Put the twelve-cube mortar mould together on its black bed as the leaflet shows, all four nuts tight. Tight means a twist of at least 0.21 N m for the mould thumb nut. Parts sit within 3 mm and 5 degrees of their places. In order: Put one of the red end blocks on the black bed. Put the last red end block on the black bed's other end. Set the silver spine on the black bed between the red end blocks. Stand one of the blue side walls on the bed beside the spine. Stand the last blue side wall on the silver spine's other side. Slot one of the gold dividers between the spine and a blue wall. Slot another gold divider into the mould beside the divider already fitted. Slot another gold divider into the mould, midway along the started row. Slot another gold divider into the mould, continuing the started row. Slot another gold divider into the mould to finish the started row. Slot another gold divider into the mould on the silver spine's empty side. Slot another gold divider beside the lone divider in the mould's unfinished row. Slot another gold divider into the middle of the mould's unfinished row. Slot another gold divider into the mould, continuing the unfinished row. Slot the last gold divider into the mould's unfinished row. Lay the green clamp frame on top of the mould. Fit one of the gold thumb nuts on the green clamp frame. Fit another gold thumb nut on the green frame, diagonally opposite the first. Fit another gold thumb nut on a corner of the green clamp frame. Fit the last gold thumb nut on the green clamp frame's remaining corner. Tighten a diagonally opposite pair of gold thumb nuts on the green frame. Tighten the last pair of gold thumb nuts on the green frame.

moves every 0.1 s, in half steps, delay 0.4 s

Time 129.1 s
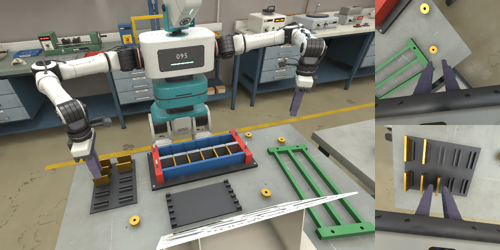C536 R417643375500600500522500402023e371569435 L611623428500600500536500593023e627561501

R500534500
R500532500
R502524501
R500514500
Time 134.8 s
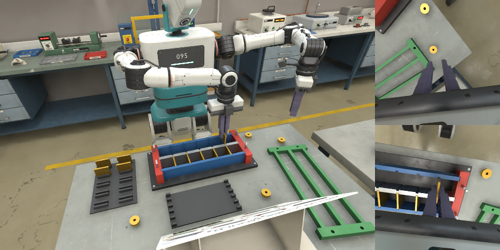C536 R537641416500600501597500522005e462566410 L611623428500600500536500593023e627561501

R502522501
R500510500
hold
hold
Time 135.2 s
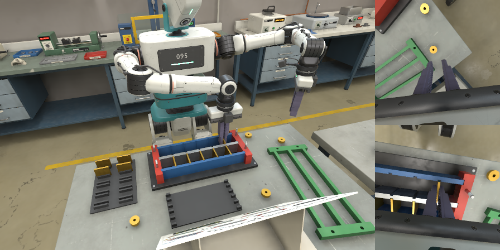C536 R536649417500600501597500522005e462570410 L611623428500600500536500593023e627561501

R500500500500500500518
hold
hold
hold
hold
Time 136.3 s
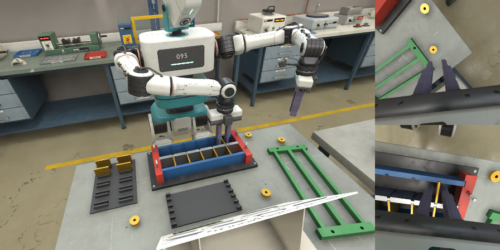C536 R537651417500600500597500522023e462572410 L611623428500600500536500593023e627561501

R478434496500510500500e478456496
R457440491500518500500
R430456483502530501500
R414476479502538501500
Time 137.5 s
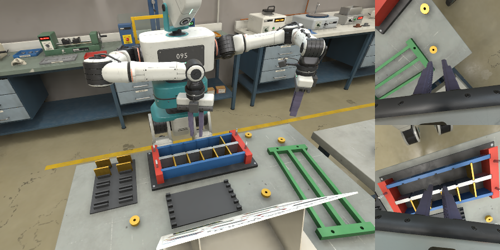C536 R506631409501600500597499474023e430559405 L611623428500600500536500593023e627561501

R403500476502542501500
R403504476500542503500
R403508476499542502500
R403518476499542502500
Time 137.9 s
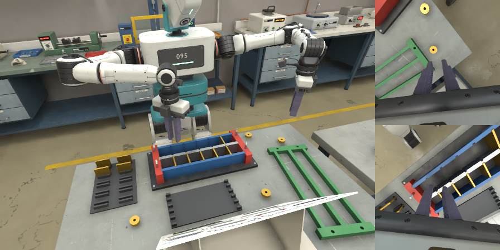C536 R484631403501600500583499444023e408558410 L611623428500600500536500593023e627561501

R405530477500542503500
R409540478500540503500
R415544480500538500500e451522546
R430538483500532500500e465512537
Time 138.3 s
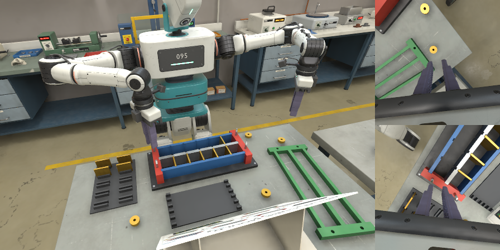C536 R462632398501600500560499420023e389561419 L611623428500600500536500593023e627561501

R452526487499522502500
R474514491499512502500
R490506497
hold
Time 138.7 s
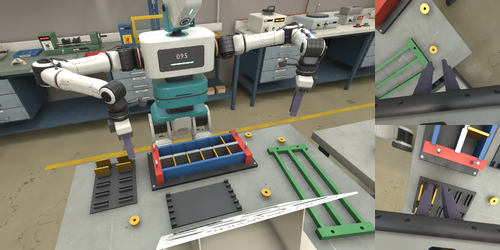C536 R442640393501600500532500405023e376566430 L611623428500600500536500593023e627561501

hold
hold
R500504500
R500510500
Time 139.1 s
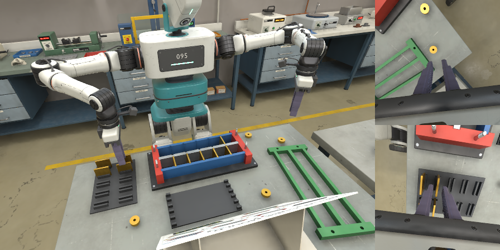C536 R435644391501600500521499402023e373568433 L611623428500600500536500593023e627561501

R500520500
R500530500
R501534498
R500532500
R500522500
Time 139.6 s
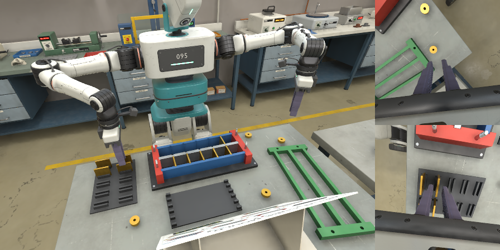C536 R435645391500600500522499402023e373568433 L611623428500600500536500593023e627561501

R500514500
hold
hold
R500500500
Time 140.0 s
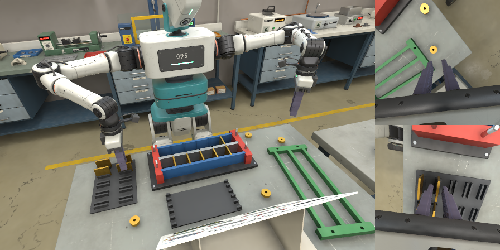C536 R435652391500600500522500402023e373570432 L611623428500600500536500593023e627561501

hold
R500500500500500500477
hold
hold
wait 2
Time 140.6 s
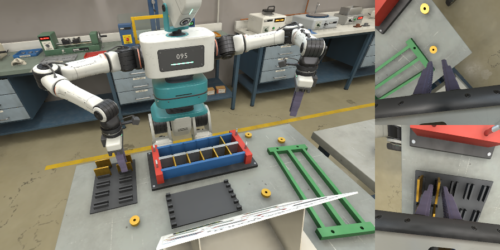C536 R435654391500600499522499402023e373571432 L611623428500600500536500593023e627561501

hold
R500498500
R500490500
R500478500
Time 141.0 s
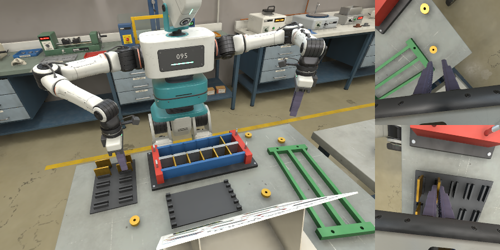C536 R435654391500600500522499402005e373571432 L611623428500600500536500593023e627561501

R502460501
R506442502502496501500
R524430505502488501500
R544426511500478500500
R563430516500468500500e537464467
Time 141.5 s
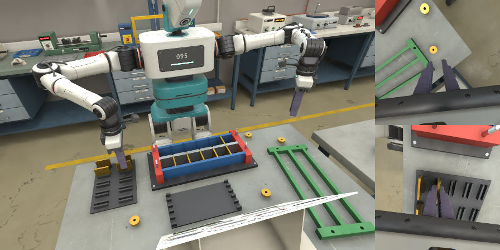C536 R435650391500600500522500402005e373570432 L611623428500600500536500593023e627561501

R577438520500460500500
R586450521500456500500
R592464523501452498500
R595480523501452498500
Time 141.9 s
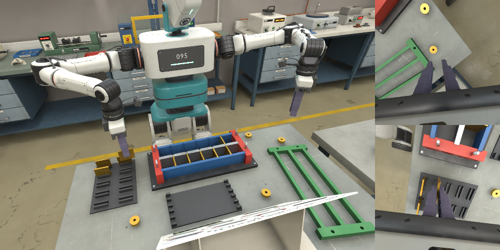C536 R442635393500600500534500406005e375566430 L611623428500600500536500593023e627561501

R597494524500452500500e579482454
R598498525500450500500e581486458
R597498524501450498500e583488465
R597500524501450498500
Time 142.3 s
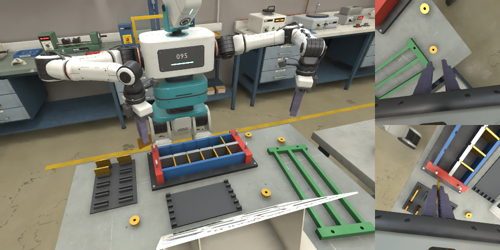C536 R462625398500600500564500424005e387559421 L611623428500600500536500593023e627561501

R597500524498450499500
R595504526498452499500
R595508526501452498500
R595518523501452498500
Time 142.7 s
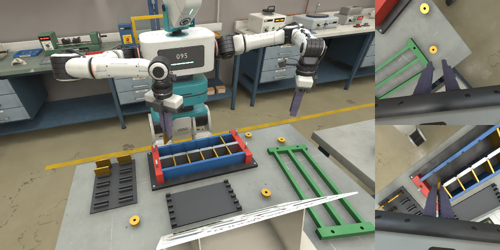C536 R483625403499600501589501454005e406555411 L611623428500600500536500593023e627561501

R592532523500452497500
R582540521500458497500
R565542516498466499500
R540534510498478499500
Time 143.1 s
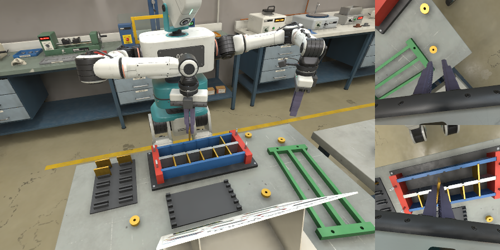C536 R505626409499600501600501490005e427556406 L611623428500600500536500593023e627561501

R519520504498490499500
R507508500
hold
hold
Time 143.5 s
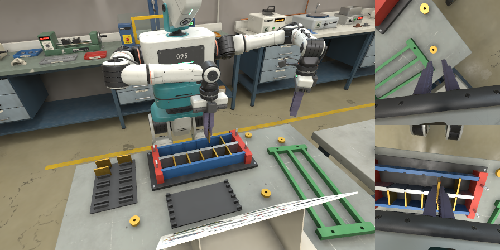C536 R521635413499600500598501520005e446562406 L611623428500600500536500593023e627561501

hold
hold
hold
hold
R498500499
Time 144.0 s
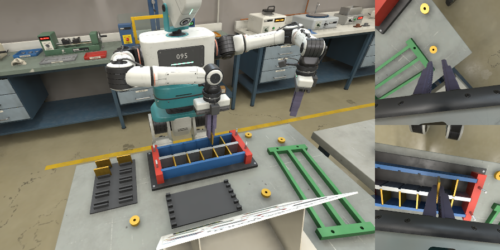C536 R523637414500600500597500522005e448563406 L611623428500600500536500593023e627561501

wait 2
R500498500
hold
R500504500
R500510500501500498500
R502516501
R500518500e500500500
R500526500e503506500
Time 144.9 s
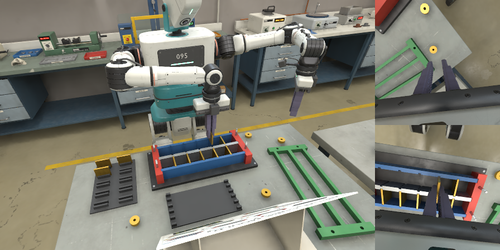C536 R523637413500600500598500522005e448563406 L611623428500600500536500593023e627561501

R500534500
R500540500
R500538500
R500532500
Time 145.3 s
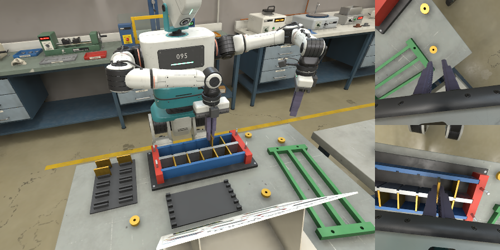C536 R523640413500600501598500522005e448564406 L611623428500600500536500593023e627561501

R500522500
hold
hold
hold
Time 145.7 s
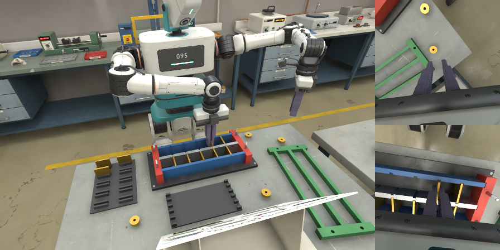C536 R523648413500600501598500522005e449569406 L611623428500600500536500593023e627561501

R500500500500500500518
hold
hold
hold
hold
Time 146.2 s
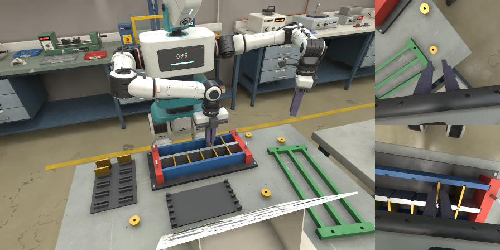C536 R523651413500600501598499522005e449570406 L611623428500600500536500593023e627561501

hold
R500496500
R500486500
R500474500
R500460500
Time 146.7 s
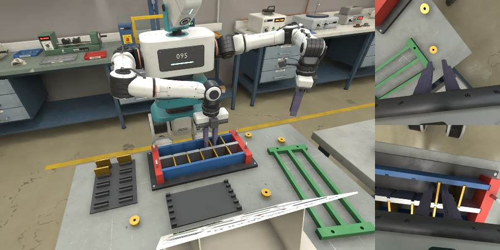C536 R523651413501600501598499522023e449570406 L611623428500600500536500593023e627561501

R500460500
R500470500
R500482500
hold
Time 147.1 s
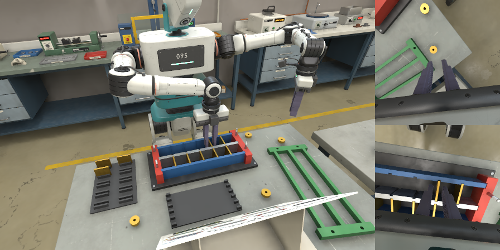C536 R523647414501600501598499522023e449569406 L611623428500600500536500593023e627561501

hold
hold
hold
hold
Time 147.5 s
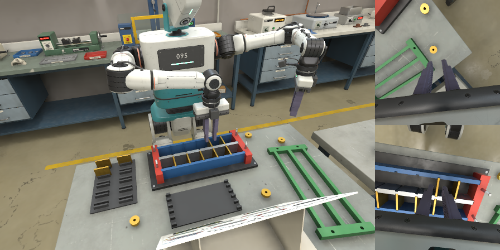C536 R523641413501600500598499522023e448565406 L611623428500600500536500593023e627561501

hold
R502502501
hold
R500500500
hold
B500500499
B500500489
B500500472
R498500499 B500500457
L497500498 B500500451
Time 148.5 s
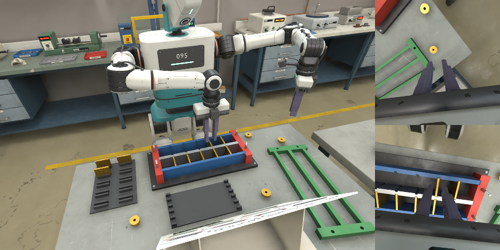C536 R523641414500600501598499522023e448565406 L611623428500600500536500593023e627561501

B500500456
L500500500 B500500471
hold
L503500502
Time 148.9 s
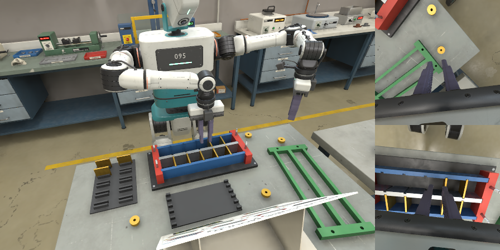C536 R516641411500600500599500515023e441565409 L605623419500600500543500590023e627561491

hold
hold
hold
R485490496500506500500
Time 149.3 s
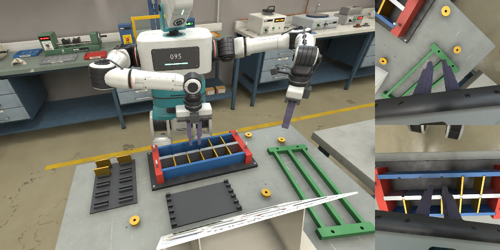C536 R506641409501600500600499505023e432565414 L596623408500600500551500586023e624561478

R469480492500514500500
R445466487500524500500
R423456483500532500500
R409460478500540500500
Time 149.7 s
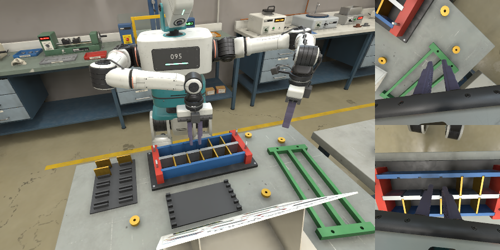C536 R507641409501600500600499506023e432565414 L597623409500600500551500586023e625561479

R403474476502542501500
R401488476502542501500
R401498476502544501500
R401500476500544503500e419496535
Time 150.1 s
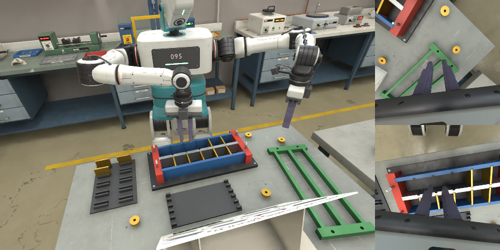C536 R495634406501600500599499488023e420561415 L597623409500600500551500586023e625561479

R399500475500544503500e427494538
R401500476502544501500
R401502476502542501500
R399504475499542502500
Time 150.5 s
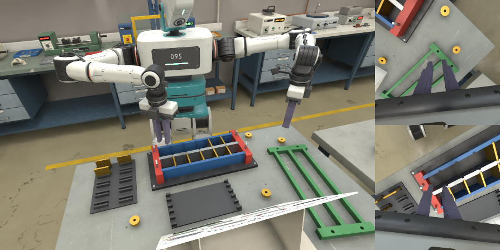C536 R473631401501600500590499456023e400560421 L597623409500600500551500586023e625561479

R401510476499544502500
R402522477500542503500
R405536477500540503500
R411544476500540500500
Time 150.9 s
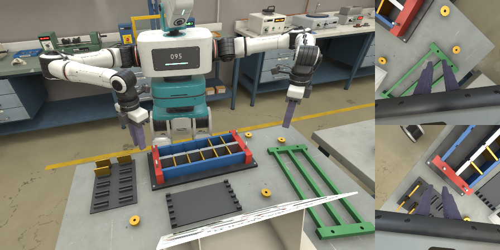C536 R451631395501600501570500429023e384561430 L597623409500600500551500586023e625561479

R418544479500536500500e472514531
R436534485499526502500
R461520489499518502500
R481510496
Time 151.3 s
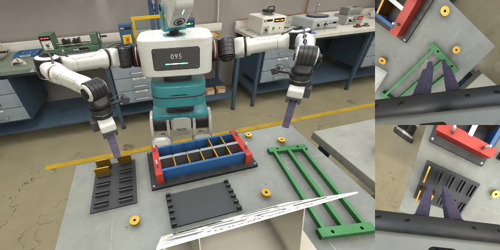C536 R429636390500600500543500410023e372565440 L597623409500600500551500586023e625561479

hold
hold
hold
hold
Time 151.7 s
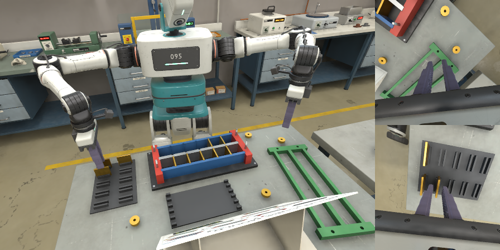C536 R415643387501600500522500403023e368568445 L597623409500600500551500586023e625561479

hold
R503498500
hold
hold
